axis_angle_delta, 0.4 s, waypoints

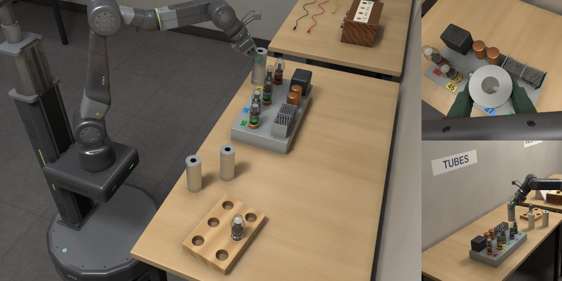R 602 332 302, 53 34 -78, 54 -84 0, 47. Base. Camera 939 -892 1029, -30 69 -66, 92 39 -1

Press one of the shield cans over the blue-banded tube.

position: 0.0 0.0 -1.8; gripper: 3.8
base: 0.0 0.0 0.0
